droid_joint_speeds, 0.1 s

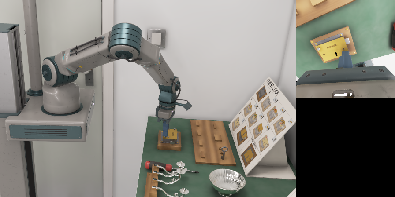R joints 47 59 58 120 -74 49 -101, 487 -9 63, 0 0 -100, -35 -94 0, 0. Torso joints 579. Base. Camera 328 -1328 779, 6 92 -39, 100 -4 4

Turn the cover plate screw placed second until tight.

[-0.02, 0.03, -0.07, -0.04, 0.00, -0.04, 0.16, 1.00, 0.000, 0.000, 0.000, 0.00]
